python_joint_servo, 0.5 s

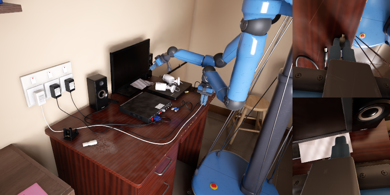R joints -14 29 70 -11 -55 16, 754 -85 131, 72 1 -70, 1 -100 -1, 0. L joints -47 -5 107 1 -101 -42, 302 -26 12, 0 -2 -100, -100 -1 0, 8. Torso joints 656. Base. Camera -55 1230 708, 48 -74 -48, -83 -56 3
right.servo_j([-0.243, 0.511, 1.222, -0.198, -0.955, 0.281])
right.gripper.move(0.000)
left.servo_j([-0.820, -0.085, 1.865, 0.013, -1.766, -0.742])
left.gripper.move(0.008)
torso.move(0.656)
base.move(0.000, 0.000, 0.000)

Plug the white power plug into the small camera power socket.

right.servo_j([-0.245, 0.561, 0.991, -0.233, -0.778, 0.334])
left.gripper.move(0.000)
